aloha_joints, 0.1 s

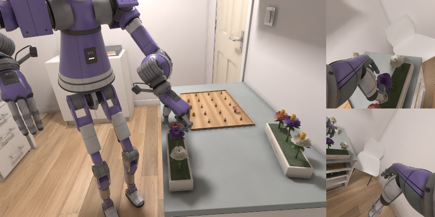R joints 1 96 -2 136 49 -54 63, 379 -302 273, 0 0 -100, 100 0 0, 96, tips 15 -12 123, 21 106 124, 4 106 125, -13 107 122. L joints 52 15 -47 89 3 -87 61, 546 75 143, 1 0 -100, -95 -31 -1, 22, tips 16 -21 107, 17 -72 108, 6 -44 72, -10 -40 64. Torso joints 507. Base. Camera 994 -301 542, -72 52 -47, 61 79 -6
[0.904, 0.255, -0.816, 1.553, 0.061, -1.516, 1.066, 0.23, 0.016, -0.021, 0.107, 0.017, -0.072, 0.108, 0.006, -0.044, 0.072, -0.010, -0.040, 0.064, 0.024, 1.668, -0.027, 2.377, 0.862, -0.940, 1.091, 1.00, 0.015, -0.012, 0.123, 0.021, 0.106, 0.124, 0.004, 0.106, 0.125, -0.013, 0.107, 0.122, 0.507, 0.000, 0.000, 0.000]

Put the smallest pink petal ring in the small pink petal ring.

[0.913, 0.264, -0.801, 1.590, 0.071, -1.558, 1.058, 0.23, 0.016, -0.021, 0.107, 0.016, -0.072, 0.108, 0.006, -0.044, 0.074, -0.010, -0.040, 0.066, 0.023, 1.668, -0.027, 2.377, 0.862, -0.941, 1.092, 1.00, 0.015, -0.012, 0.123, 0.021, 0.106, 0.124, 0.004, 0.106, 0.125, -0.013, 0.107, 0.122, 0.507, 0.000, 0.000, 0.000]
